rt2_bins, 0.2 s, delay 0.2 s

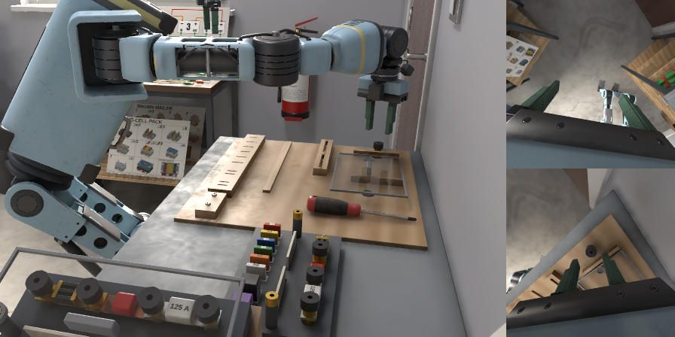R 680 -328 878, 0 0 -100, 52 -86 0, 42. L 418 369 1046, 0 0 -100, 0 -100 0, 110. Base. Camera 31 -1338 1255, 28 88 -39, 95 -30 0

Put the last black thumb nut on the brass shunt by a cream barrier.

0 128 128 128 128 128 128 157 128 128 128 128 128 128 0 128 128 128
